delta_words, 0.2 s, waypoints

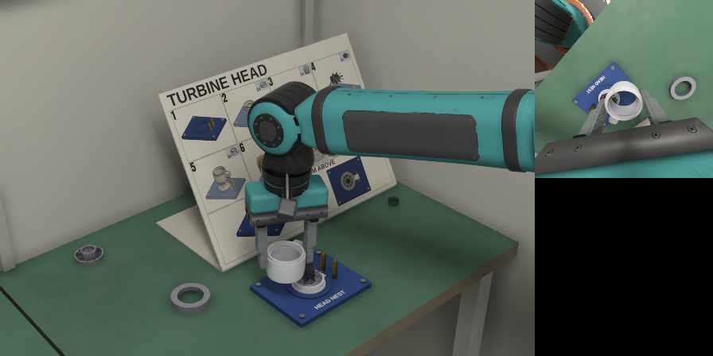R 23 696 967, 0 100 -1, -98 -1 -22, 58. Camera 787, 0 50 86, 100 1 0

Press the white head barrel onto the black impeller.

R right 29 down 2 away 26 cw 18 tipright 1 close 8
